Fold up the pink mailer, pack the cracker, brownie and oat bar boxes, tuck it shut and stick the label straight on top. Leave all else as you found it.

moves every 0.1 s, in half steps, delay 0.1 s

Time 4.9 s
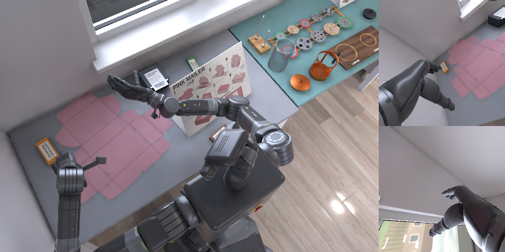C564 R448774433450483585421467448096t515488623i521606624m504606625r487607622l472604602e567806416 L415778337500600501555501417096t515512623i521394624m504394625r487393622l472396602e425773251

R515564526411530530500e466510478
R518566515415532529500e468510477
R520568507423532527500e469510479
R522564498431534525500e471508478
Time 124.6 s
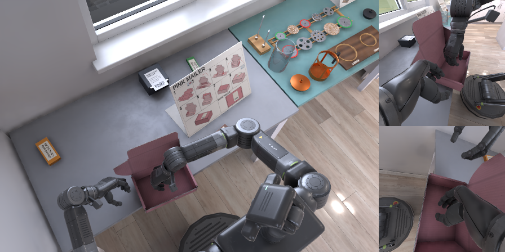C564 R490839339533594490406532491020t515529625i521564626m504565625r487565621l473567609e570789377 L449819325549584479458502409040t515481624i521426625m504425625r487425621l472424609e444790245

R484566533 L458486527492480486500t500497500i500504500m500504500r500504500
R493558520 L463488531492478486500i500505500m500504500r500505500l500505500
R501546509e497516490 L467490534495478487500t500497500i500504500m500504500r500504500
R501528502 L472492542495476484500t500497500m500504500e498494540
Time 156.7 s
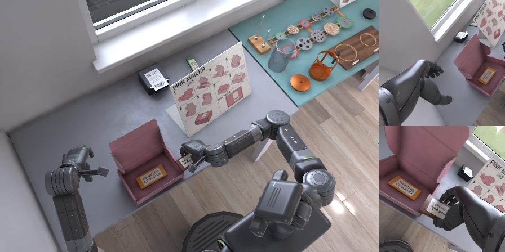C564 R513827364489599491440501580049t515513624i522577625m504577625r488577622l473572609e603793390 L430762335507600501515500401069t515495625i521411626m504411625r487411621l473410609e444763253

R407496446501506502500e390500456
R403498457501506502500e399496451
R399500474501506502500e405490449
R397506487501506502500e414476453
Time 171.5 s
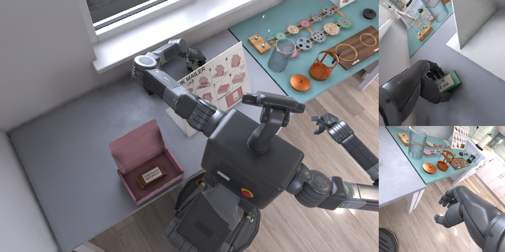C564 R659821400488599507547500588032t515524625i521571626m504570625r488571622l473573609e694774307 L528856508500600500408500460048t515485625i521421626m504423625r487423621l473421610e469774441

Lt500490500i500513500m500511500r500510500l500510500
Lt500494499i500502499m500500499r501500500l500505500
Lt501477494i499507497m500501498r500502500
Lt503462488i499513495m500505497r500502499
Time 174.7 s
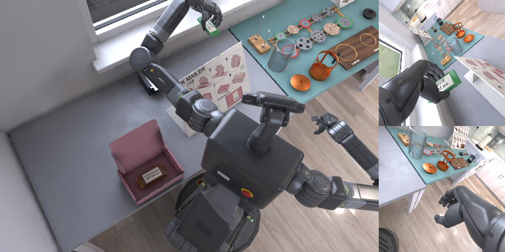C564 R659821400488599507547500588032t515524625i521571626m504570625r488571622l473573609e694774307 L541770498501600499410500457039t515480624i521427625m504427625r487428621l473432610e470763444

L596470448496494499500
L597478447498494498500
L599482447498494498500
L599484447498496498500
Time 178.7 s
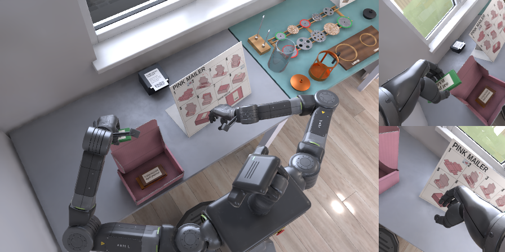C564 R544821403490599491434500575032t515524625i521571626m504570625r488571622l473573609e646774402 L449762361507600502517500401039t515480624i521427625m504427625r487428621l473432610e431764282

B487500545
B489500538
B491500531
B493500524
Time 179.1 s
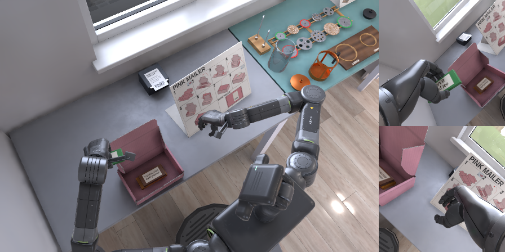C564 R534821395491599490425500566032t515524625i521571626m504570625r488571622l473573609e634774408 L444762341507600502529500404039t515480624i521427625m504427625r487428621l473432610e437764259

L501498502 B495500517
Lt502463487m500514495 B497500509
hold
hold
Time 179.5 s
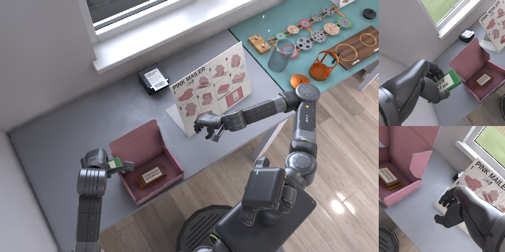C564 R530821393491599489422500563032t515524625i521571626m504570625r488571622l473573609e629774410 L444762334507600503533500406039t515480624i521427625m504427625r487428621l473432610e441764250

hold
L535530501499496503500
L568562502498490505500
L582582505498488505500
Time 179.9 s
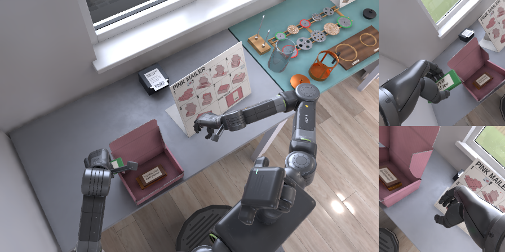C564 R530821393491599489422500563032t515524625i521571626m504570625r488571622l473573609e629774409 L448767335506600502535500406039t515480624i521427625m504427625r487428621l473432610e441765250

L577582509498488505500
L574588517497488503500
L569588521497488503500
L565592527497490503500
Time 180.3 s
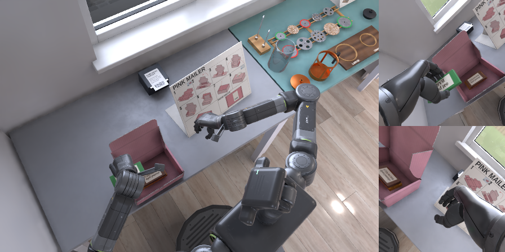C564 R530821393491599489422500563032t515524625i521571626m504570625r488571622l473573609e629774409 L463784337502600501543500410039t515480624i521427625m504427625r487428621l473432610e441771251

L560592531500492504500
L555594538499494503500
L548592543
L539592547
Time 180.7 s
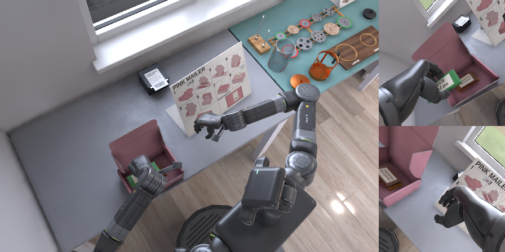C564 R530821393491599489422500563032t515524625i521571626m504570625r488571622l473573609e629774409 L474803345500600500548500412039t515480624i521427625m504427625r487428621l473432610e443780260

L530594546e519550535
L517596541e517542519
L506594530e518542506
L496592523
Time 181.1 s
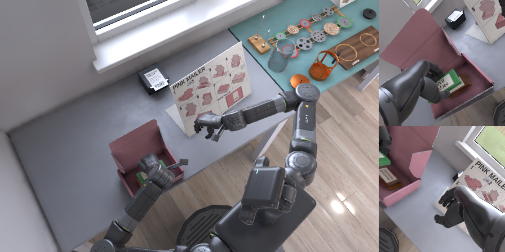C564 R530821393491599489422500563032t515524625i521571626m504570625r488571622l473573609e629774410 L480823354500600499548499412039t515480624i521427625m504427625r487428621l473432610e446790268

L492588518
L492578512
L493564505
L496548502
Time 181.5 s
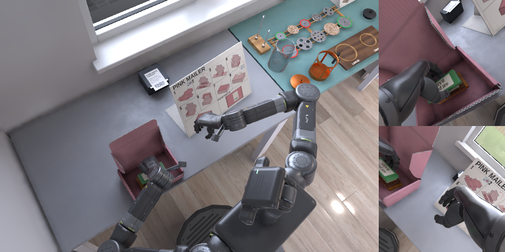C564 R530821393491599489422500563032t515524625i521571626m504570625r488571622l473573609e629774409 L478840358500600499548499412039t515480624i521427625m504427625r487428621l473432610e450799268

L499534498
L499516498
hold
hold
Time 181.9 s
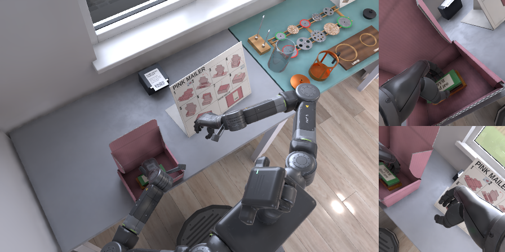C564 R530821393491599489422500563032t515524625i521571626m504570625r488571622l473573609e629774409 L478847358500600500548500412039t515481624i521427625m504427625r487428621l473432610e452802266

Lt501471492i500516497m500511497r500504499
Lt500490498i500505499m500504499r500501500
Lt500501500i500499500m500499500r500499500l500499500
Lt500501500i500499500r500498500l500498500
Lt500501500i500498500m500498500r500498500l500497500
Lt500501500i500498500m500498500r500497500l500497500
Lt500505500i500494500m500494500r500495500l500493500
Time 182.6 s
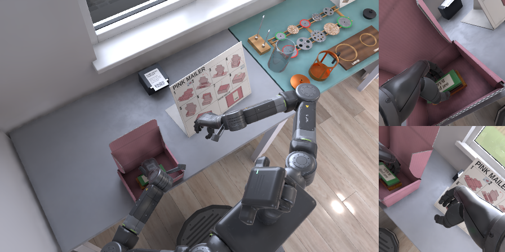C564 R530821393491599489422500563032t515524625i521571626m504570625r488571622l473573609e629774409 L478847358500600500548500412044t515484625i521424626m504425625r487426621l473430610e452802266

Lt500510500i500490500m500490500r500489500l500487500
Lt500507500i500492500m500492500r500491500l500485500
Lt500503500i500497500
hold
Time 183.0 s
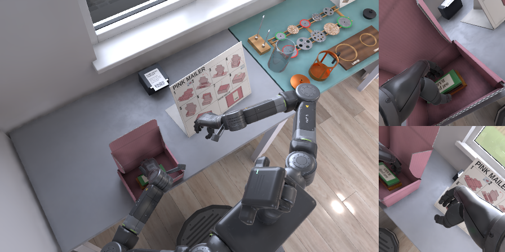C564 R530821393491599489422500563032t515524625i521571626m504570625r488571622l473573609e629774409 L478847358500600500548500412061t515492625i521415626m504416626r487416621l473414610e452802266

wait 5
L501492497
L501462497500498500500
L500430494499496498500e483468511
L499414470494490496500
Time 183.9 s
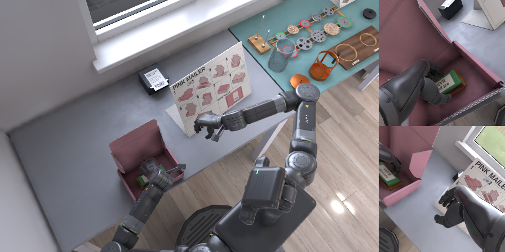C564 R530821393491599489422500563032t515524625i521571626m504570625r488571622l473573609e629774409 L478844358500600500549500413061t515491625i521416626m504415625r487415621l473412610e451801266

L493420440490486496500
L474444416489488494500
L450470406491494493500
L432488407491496493500
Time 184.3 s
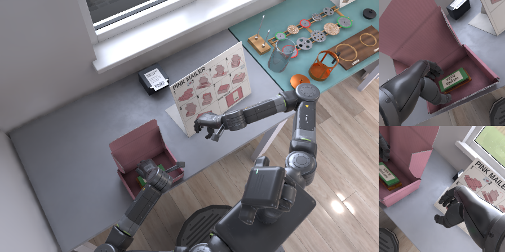C564 R530821393491599489422500563032t515524625i521571626m504570625r488571622l473573609e629774410 L476829348503600495555494417061t515491625i521416626m504415625r487415621l473412610e447793262

R497492497 L418494415495500493500
R486458493 L407500432502510488500
R471420488 L399504444511520485500e516438377
R459398484 L389508461517524482500
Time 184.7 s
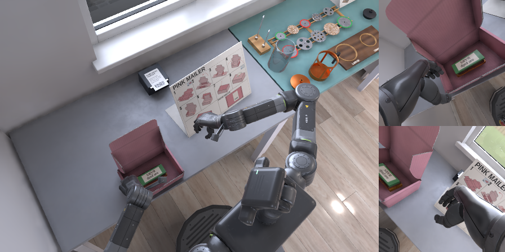C564 R529818392491599489422500563032t515524625i521571626m504570625r488571622l473573609e627774410 L461828331509599492553488416061t515491625i521416626m504415625r487415621l473412610e446785238

R451398486 L387512477519526483500
R442408485 L405514511518526482500
R434412486498500501500 L423512540518526480500
R429426490487506505500e424466505 L443514556518528480500
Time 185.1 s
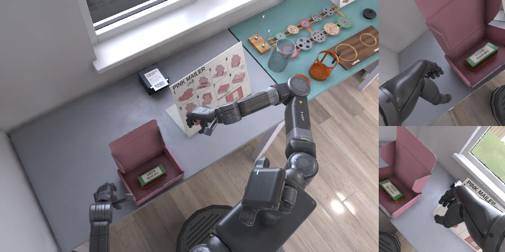C564 R521801389491599489422500563032t515524625i521571626m504570625r488571622l473573609e613766413 L442830326519598500538492408061t515491625i521416626m504415625r487415621l473412610e449778226

R423434493477510514500 L449516555516528481500
R418442495472512516500 L455520549516530481500
R412446497470512517500 L461522546515530479500
R409454499470514517500 L466526544515528479500
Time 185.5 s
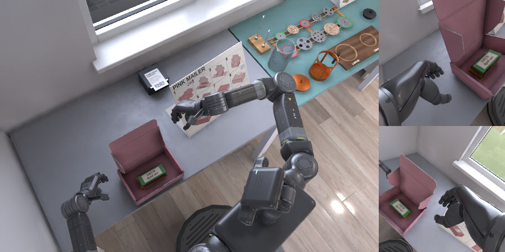C564 R503784387484596477426504567032t515524625i521571626m504570625r488571622l473573609e598761414 L429834337536593506516500401061t515491625i521416626m504415625r487415621l473412610e446787240

R405460500471514518500 L478528546514526481500
R405468500471514518500 L505528550508522484500
R404476503471514518500 L530526552505516487500
R411490504477512514500e438506480 L544524545501508493500
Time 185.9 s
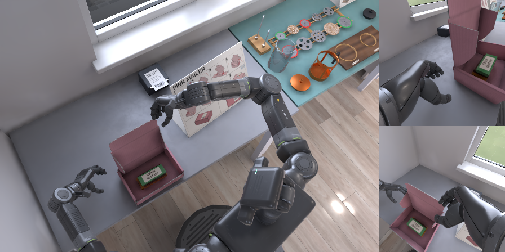C564 R483776386471587460431511572032t515524625i521571626m504570625r488571622l473573609e584762411 L425840347551586506498508400061t515491625i521416626m504415625r487415621l473412610e447793261

R418502506485508511500 L545520531
R425516503 L543516519
R433530500 L540514514e503508492
R451538490 L539510506
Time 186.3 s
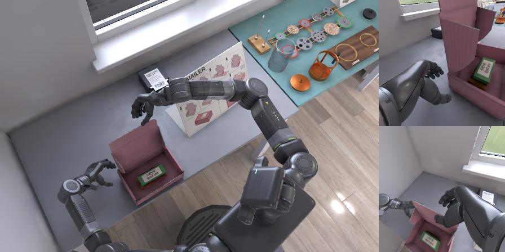C564 R465776386463579451435516574032t515524625i521571626m504570625r488571622l473573609e572763406 L433844354554584504495509400061t515491625i521416626m504415625r487415621l473412610e449797266

R471542482 L536506498
R484540476 L526502494
R488538475t500501500i500499500r500498500l500498500
R488536475t500506499i500496499m500499500
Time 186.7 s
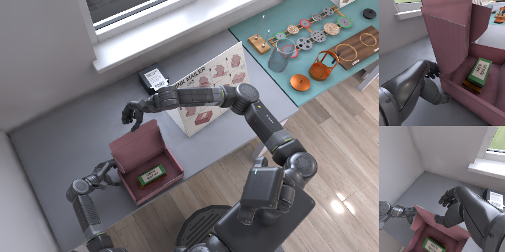C564 R456784383463579451435515574032t515524625i521571626m504570625r488571622l473573609e565767403 L440846355553584505495508400061t515491625i521416626m504415625r487415621l473412610e449798262

R487534479t500502500i500498500m500498500
R492520486
L503496501
hold
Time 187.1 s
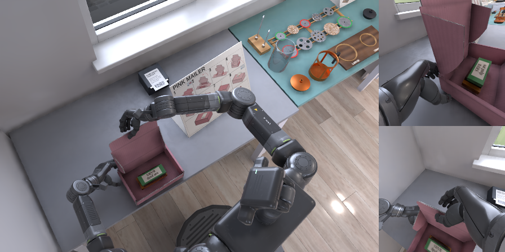C564 R453791379463579452435515574027t515526624i521568626m504568625r488569622l473572609e563771401 L440846355553584505495509400061t515491625i521416626m504415625r487415621l473412610e449798262

hold
hold
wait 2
L503498497
hold
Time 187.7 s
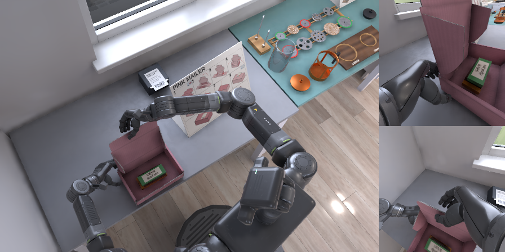C564 R453791379463579452435515574027t515526625i521569626m504568625r488569622l473571609e563771401 L440846355553584505495509400061t515491625i521416626m504415625r487415621l473412610e449798262

hold
hold
Rt500505500i500494500m500495500r500495500l500495500
hold
Rt500505500i500494500m500495500r500495500l500495500
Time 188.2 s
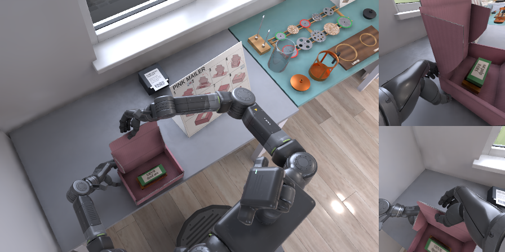C564 R453791379463579452435515574023t515528625i521566626m504566625r488566622l473569609e563771401 L440846354553584505495509400061t515491625i521416626m504415625r487415621l473412610e449798262

Rt500505500i500494500m500495500r500495500l500495500
Rt500505500i500494500m500495500r500495500l500495500
R502498499t500505500i500493500m500495500r500494500l500495500
Rt500506500i500493500m500495500r500494500l500494500
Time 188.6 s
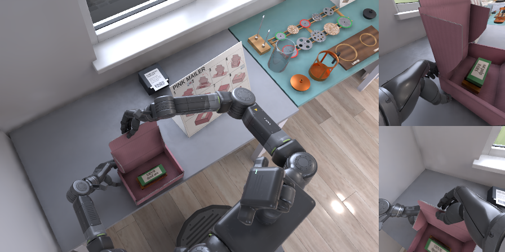C564 R453791379463579452435515574010t515533625i521558626m504559625r488560622l473563609e563771401 L440846354553584505495509400061t515491625i521416626m504415625r487415621l473412610e449798262

Rt500506500i500493500m500495500r500494500l500495500
Rt500506499m500495499r500494500l500494500
Rt500503499m500499500r500494500l500494500
Rt501516494i499490496m500498498r500494500l500493500
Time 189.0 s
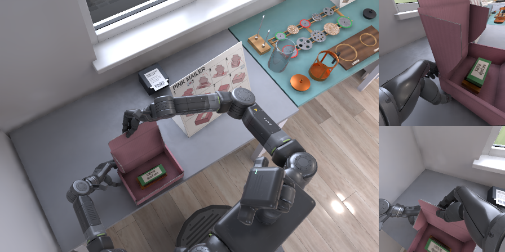C564 R453791379463579452435515574001t515537625i521552626m504553625r488553622l473556610e563771401 L440846354553584505495509400061t515491625i521416626m504415625r487415621l473412610e449798262

Rt503530487i499484493m500495497
Rt505539479i498479490m500492496
Rt505538479i497480490
R507494495507500506500t503539479i494479490m500494498r501494497l500499500
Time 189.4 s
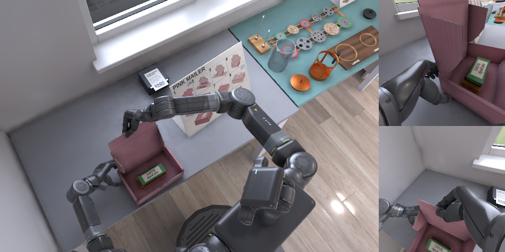C564 R453791379463579452435515575000t517539625i524551626m504550623r487549623l473550610e563771401 L440846354553584505495509400061t515491625i521416626m504415625r487415621l473412610e449798262

R512494487519500514500i496477489m501493497r502492496
R516494481530500520500t504536480i497476488m501492496e520502511
R517496478535500522500
R517496478535500522500
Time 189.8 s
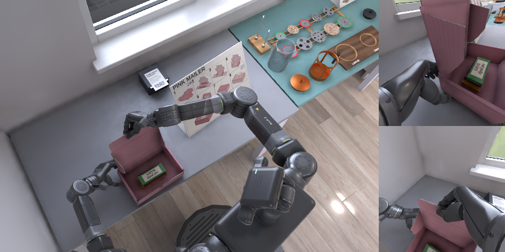C564 R455791377455581464434497575000t516540624i522552626m504550624r488548622l473549610e565771403 L440846354553584505495509400061t515491625i521416626m504415625r487415621l473412610e449798262

R515498479535500522500i497475488r500495497
R515500479535500522500
R515504479535500522500
R516508481535502522500e506524498
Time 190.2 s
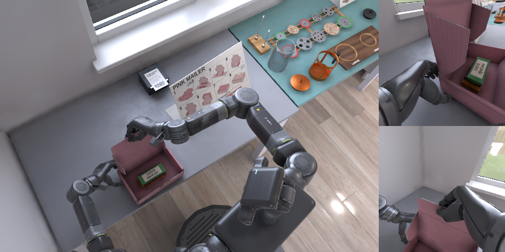C564 R457790373442579484437469571000t517541624i521554627m504550624r487547621l473549610e568774404 L440846354553584505495509400061t515491625i521415626m504415625r487415621l473412610e449798262

R514510481535502522500t502535481i497473487e503524497
R512514482535500522500
R510516483534500520500
R510520483537500522500 Li501501499
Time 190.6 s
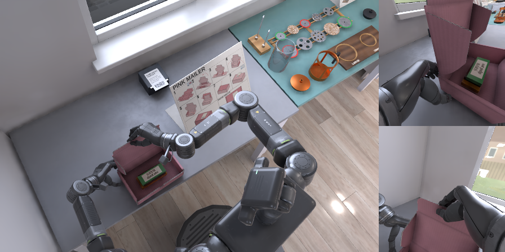C564 R459791370429570502445443561000t517541624i522554627m504550624r487546621l473549610e569779403 L440846354553584505495509400061t515491625i521415626m504415625r487415621l473412610e449798262

R509524485537500522500e502536488
R508526488537500522500e502534488
R506528489536502520500t500535481m501492495r502497499e500534489
R505530491534502520500e499536487
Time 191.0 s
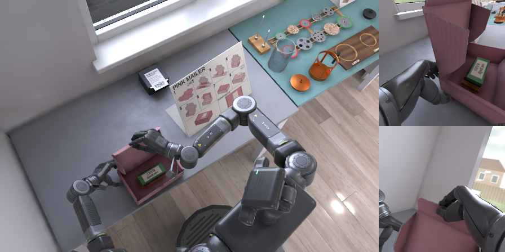C564 R461793368419556518456422543000t517541624i522554627m504550624r487546621l473549610e570785402 L440846354553584505495509400061t515491625i521416625m504415625r487415621l473412610e449798262

R503530492534502520500e501534487
R504530494537500522500e500530485 Li500501501
R504532494537500522500e498528486
R502532495537500522500t500534482i497472486m499491495e494526485
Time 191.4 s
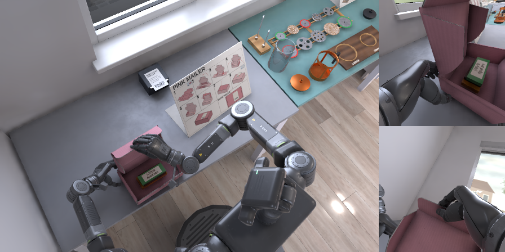C564 R462797366412536529469407522000t517541624i522554627m506551624r488547622l473549610e571792399 L440846354553584505495509400061t515491625i521415625m504415625r487415621l473412610e449798262

R502532495534502520500e491524484
R500530496534502520500e489520485
R499530498536500520500e487518484
R498530501536500520500e486516482
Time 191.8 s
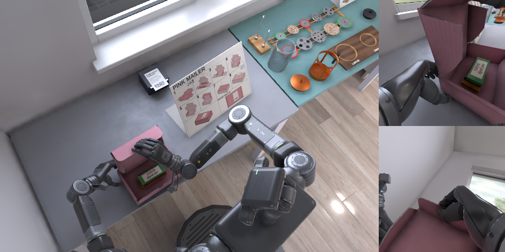C564 R462801365408514536485401499000t516541624i521554627m503551624r488548622l473549610e569796397 L440846354553584505495509400061t515491625i521416626m504415625r487415621l473412610e449798262

R499530503534500520500e483514481
R500530504535502522500t500533482m502490494e478514479
R498530505535502522500
R499520507
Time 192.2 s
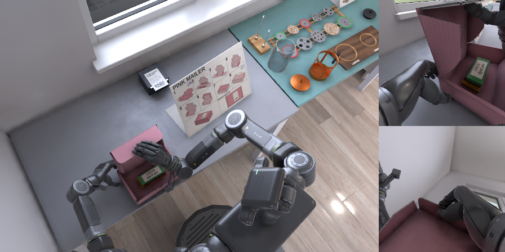C564 R462804365407491536500403476000t516541624i521554627m505551624r488547622l473549610e566799393 L440846354553584505495509400061t515491625i521415626m504415625r487415621l473412610e449798262

R502498499500500500500m499491495r500496498
hold
L503498501
Li500502500
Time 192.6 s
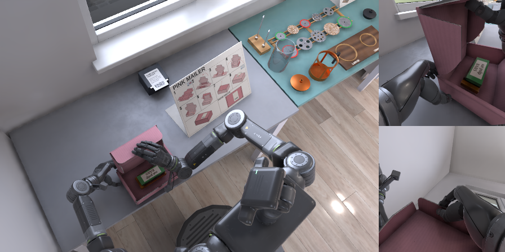C564 R462804365407491535500403476000t516541624i521554627m506551624r488547622l473549610e566798393 L440846355553584505495508400061t515491625i521415626m504415625r487415621l473412610e449798262

hold
hold
hold
Li501502500
